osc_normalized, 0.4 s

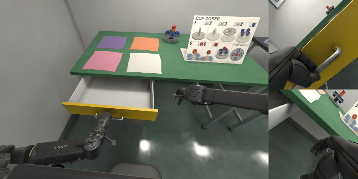R 514 -229 817, 0 0 -100, 99 -11 0, 54, tips 13 6 105, 20 73 105, 5 73 105, -9 34 55, -18 33 50. L 377 171 761, 50 0 -87, -87 0 -50, 1, tips 13 -31 104, 17 -45 105, 4 -45 105, -11 -47 103, -24 -45 92. Base. Head 5 50. Camera 131 6 1339, 64 6 -77, 9 -100 0

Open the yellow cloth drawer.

[0.000, 0.000, 0.000, 0.000, 0.000, 0.000, -0.35, 0.000, 0.000, 0.000, 0.000, 0.000, 0.000, 0.000, 0.000, 0.000, 0.000, 0.000, 0.000, 0.000, 0.000, 0.000, -0.067, 0.000, 0.000, 0.000, 0.000, 0.000, 1.00, 0.000, 0.000, 0.000, 0.000, 0.000, 0.000, 0.000, 0.000, 0.000, 0.000, 0.000, 0.000, 0.000, 0.000, 0.000, 0.000, 0.000, 0.000, 0.000, 0.000]
